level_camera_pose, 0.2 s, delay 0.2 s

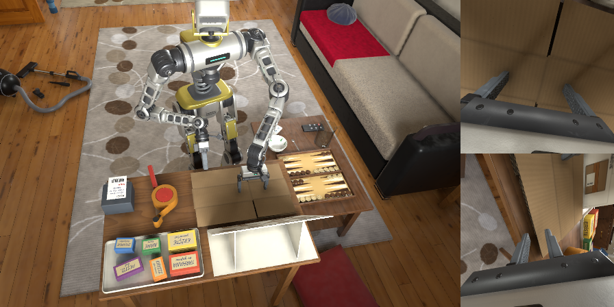R -69 1184 921, 13 71 -69, 13 -71 -70, 31. L 150 1189 809, 2 98 -20, -98 -2 -18, 110. Base. Camera 1215, 3 76 65, 100 -4 0
R483796480513571431513429430031 L537797452502598480402498482110 B500500500

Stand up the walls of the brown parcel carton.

R484797475513571431513430430031 L538800452502598480402498482110
